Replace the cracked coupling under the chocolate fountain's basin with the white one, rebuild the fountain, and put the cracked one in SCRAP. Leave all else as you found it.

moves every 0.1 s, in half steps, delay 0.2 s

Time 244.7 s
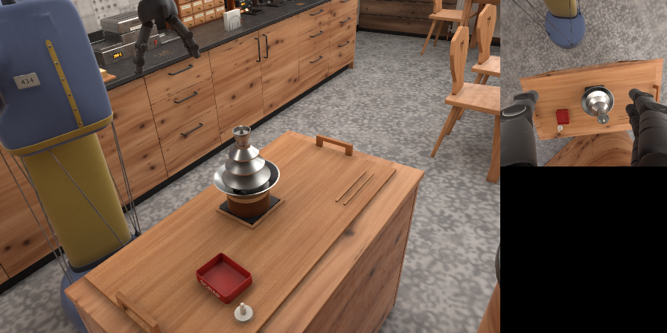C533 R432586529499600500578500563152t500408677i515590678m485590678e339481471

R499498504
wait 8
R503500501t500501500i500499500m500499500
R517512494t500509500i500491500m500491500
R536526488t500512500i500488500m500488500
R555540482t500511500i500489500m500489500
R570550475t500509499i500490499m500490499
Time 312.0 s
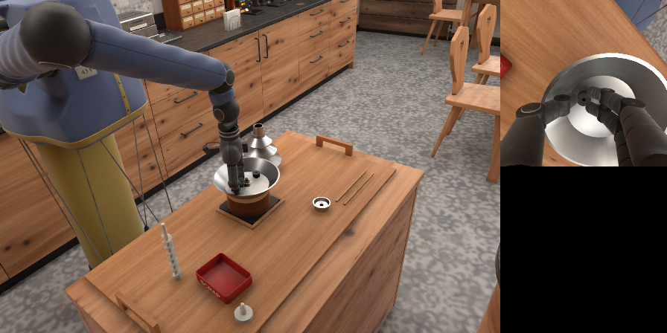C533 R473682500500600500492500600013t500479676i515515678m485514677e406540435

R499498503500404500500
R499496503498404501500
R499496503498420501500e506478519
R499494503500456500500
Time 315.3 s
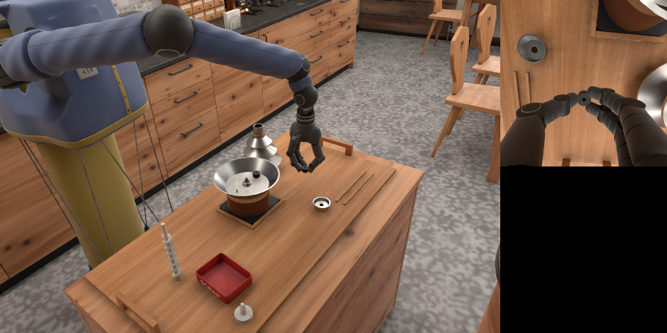C533 R533695535498600500422499562013t500479676i515515678m485515677e445556490

R497540499499502498500e505556496
R498528501e504538501
R499518503e504524505
R499508503e503512508
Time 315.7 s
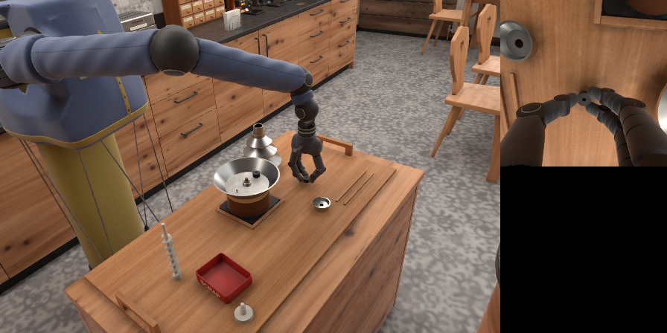C533 R534705536499600500422499563013t500479676i515515678m485515677e447567490

R498500501
hold
hold
hold
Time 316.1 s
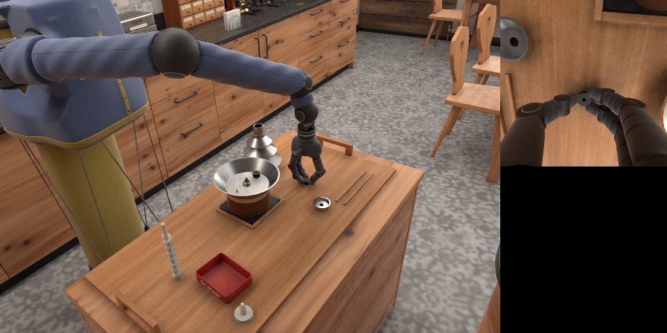C533 R533707536500600500422500563013t500479676i515515678m485514677e447569490

hold
Rt500504499i500496499m500498500
R498496501t500501500i500499500m500499500
Rt500498500i500502500m500501500
Rt500497500i500503500m500503500
R499498503t500496500i500504500m500504500
Rt500494500i500509500m500509500
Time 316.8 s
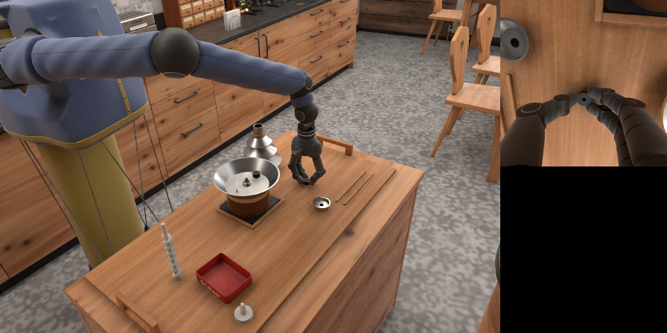C533 R533707535500600500422500563015t500478677i515516678m485515678e447569490

Rt500496500i500507500
Rt500499500m500506500
hold
R499484503
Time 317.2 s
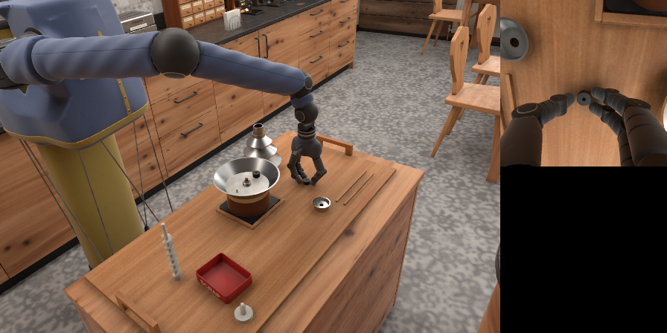C533 R533707535500600500422500563028t500472677i515523678m485522678e447569490

R499464503
R496440501
R491420499500502500500
R484408497
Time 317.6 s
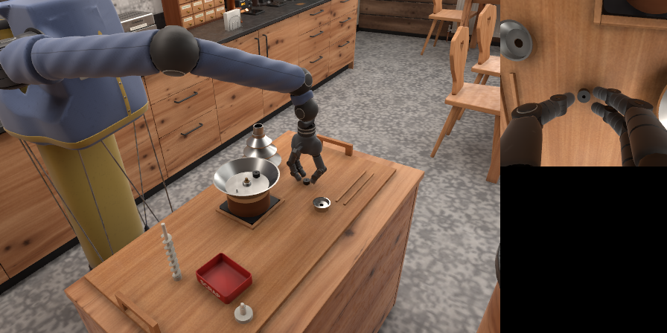C533 R534703536500600500422500563029t500473677i515525678m485525678e446567489

R472408491500504500500
R455414485e475438462
R441424480499504503500
R429436475501504502500
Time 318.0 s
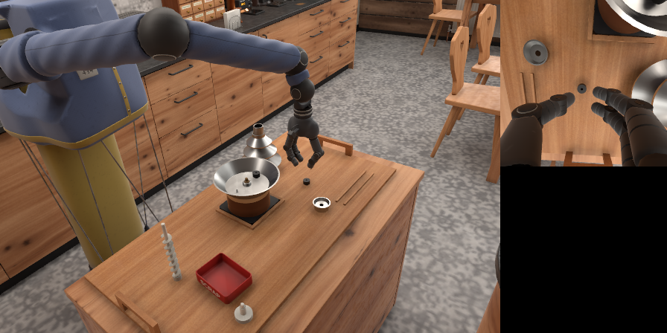C533 R530685534501600500424501565029t500473677i515525678m485525678e442554483

R421452472501504502500
R415462467501506502500
R410474469
R410488469501504504500e454484437
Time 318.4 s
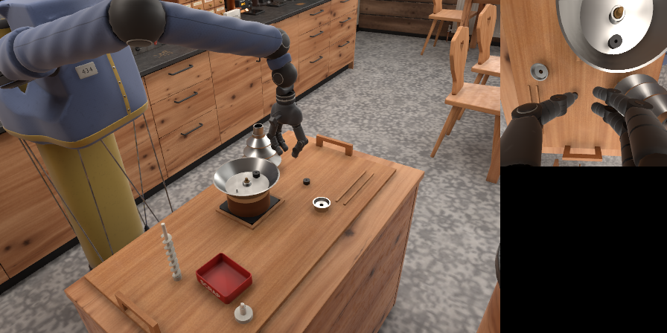C533 R515671529501600499425501567029t500473677i515525678m485525678e433542469

R412500470499504504500
R426510474
R452520482501502502500
R475520494
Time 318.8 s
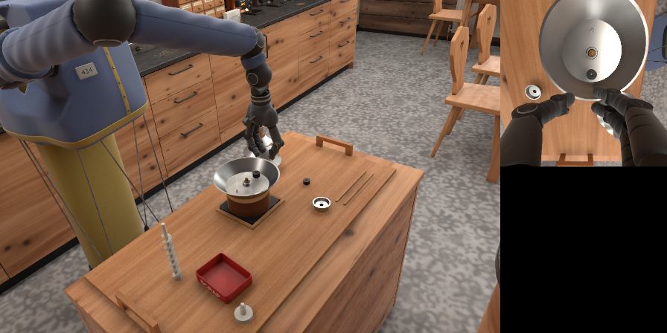C533 R496667521501600500428501569029t500473677i515525678m485525678e422537455

R491510499
hold
hold
hold
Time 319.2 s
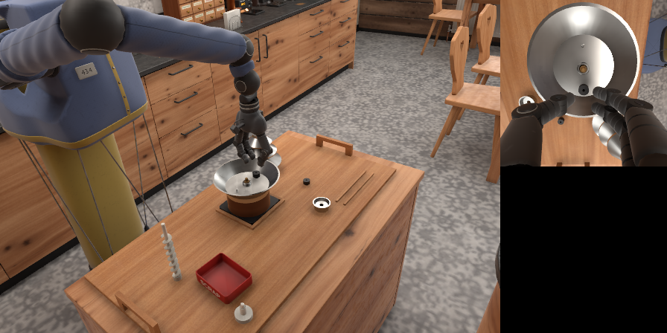C533 R489671519500600500428500570029t500473677i515525678m485525678e418539449

hold
hold
hold
R499518504
R500536506
